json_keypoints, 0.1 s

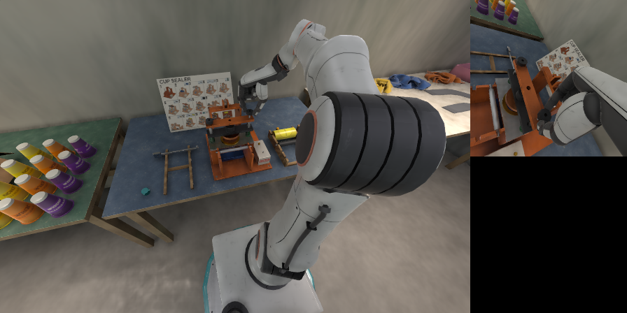R 559 -75 275, 2 2 -100, 72 70 3, 13, tips 22 43 176, 22 90 178, 9 64 89, -14 61 79, -31 59 72. Base. Head -15 50. Camera 15 136 658, 62 -17 -77, -26 -97 0
{"arm": {"points": [556.9, -78.3, 394.5, 547.5, -86.9, 274.1, 570.9, -64.1, 275.0], "thumb": [21.8, 43.4, 176.2], "index": [21.7, 90.3, 177.8], "middle": [9.5, 64.4, 88.6], "ring": [-14.2, 61.2, 79.4], "little": [-31.0, 59.5, 72.0]}, "base": [0.0, 0.0, 0.000], "head": [-0.261, 0.874]}

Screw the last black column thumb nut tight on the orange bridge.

{"arm": {"points": [556.5, -77.8, 390.9, 551.8, -82.2, 270.6, 566.1, -68.2, 271.2], "thumb": [22.3, 54.4, 173.5], "index": [23.4, 79.6, 175.0], "middle": [9.4, 64.5, 88.6], "ring": [-14.6, 60.9, 79.5], "little": [-30.2, 59.1, 72.5]}, "base": [0.2, -0.1, 0.000], "head": [-0.259, 0.873]}
